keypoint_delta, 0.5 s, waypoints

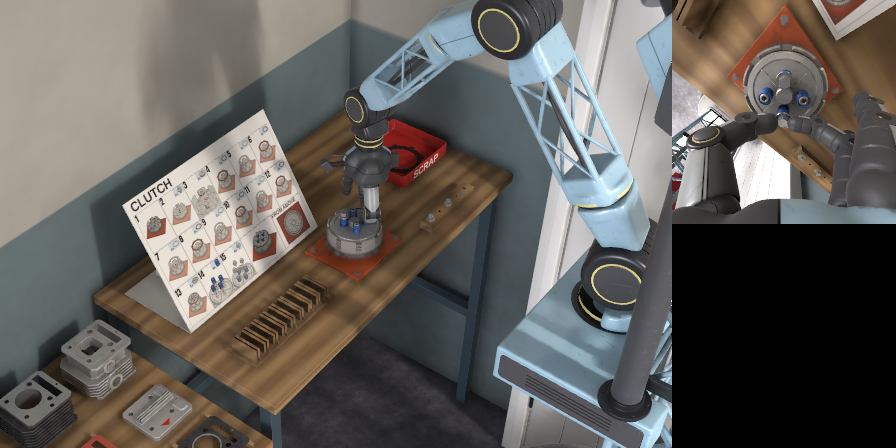R 78 1389 1678, 0 100 -5, -13 5 99, 11, tips 0 -20 158, 30 98 176, 0 15 160, -30 98 176. Base. Camera 1486, 1 65 76, 100 -1 0

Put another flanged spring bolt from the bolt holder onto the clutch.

R500496500500500494499500506t500496500i500502499m500505500r500502499 B500500500
